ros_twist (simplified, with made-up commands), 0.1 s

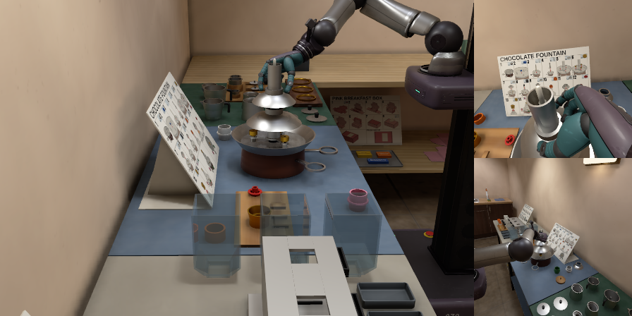R 626 208 248, 22 66 -72, 96 -28 3, 41, tips 15 8 124, 15 84 125, 6 44 72, -10 41 63, -21 39 57. Base. Camera 761 1660 642, -2 -92 -39, -100 2 -1

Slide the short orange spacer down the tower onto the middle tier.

twist: {linear: {x: -0.035, y: -0.113, z: 0.054}, angular: {x: 0.00, y: 0.00, z: 0.00}}
gripper: {position: 0.040}
thumb: {thumb_x: 0.000, thumb_y: 0.000, thumb_z: 0.000}
index: {index_x: 0.000, index_y: 0.000, index_z: 0.000}
middle: {middle_x: 0.000, middle_y: 0.000, middle_z: 0.000}
ring: {ring_x: 0.000, ring_y: 0.000, ring_z: 0.000}
little: {little_x: 0.000, little_y: 0.000, little_z: 0.000}
cmd_vel: {linear: {x: 0.000, y: 0.000}, angular: {z: 0.00}}
